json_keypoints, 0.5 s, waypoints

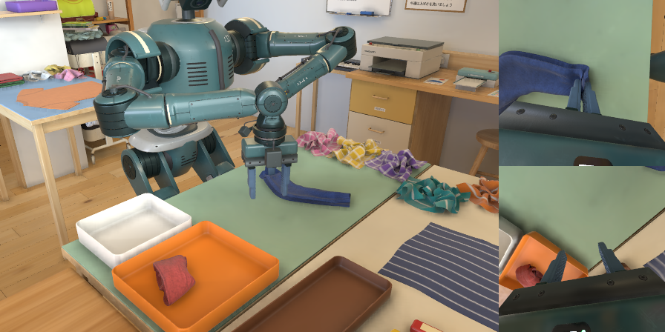R 509 -197 123, -1 0 -100, 58 81 -1, 60. L 301 55 16, 11 -7 -99, -86 49 -13, 6. Base. Camera 1040 -816 565, -62 66 -42, 73 69 -1
{"right": {"points": [510.6, -196.8, 243.0, 486.1, -229.7, 123.3, 532.7, -164.4, 122.7]}, "left": {"points": [287.6, 63.1, 135.2, 289.4, 61.5, 14.6, 311.7, 48.9, 17.9]}, "base": [0.0, 0.0, 0.000]}

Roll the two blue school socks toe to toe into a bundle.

{"right": {"points": [510.7, -196.9, 242.9, 486.2, -229.7, 123.2, 532.8, -164.4, 122.7]}, "left": {"points": [295.4, 59.6, 146.5, 291.7, 60.4, 26.0, 312.5, 48.9, 27.6]}, "base": [-0.2, -0.2, 0.000]}
